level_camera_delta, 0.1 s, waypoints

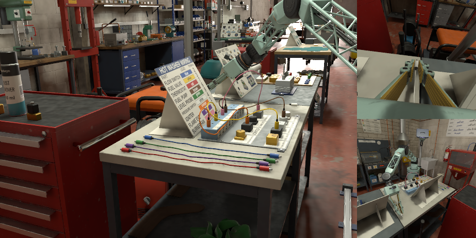R 144 393 1919, -71 61 35, 43 -1 90, 13. Base. Camera 1315, -1 28 96, 100 3 0

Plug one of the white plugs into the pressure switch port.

R507453498499500499487 B500500500
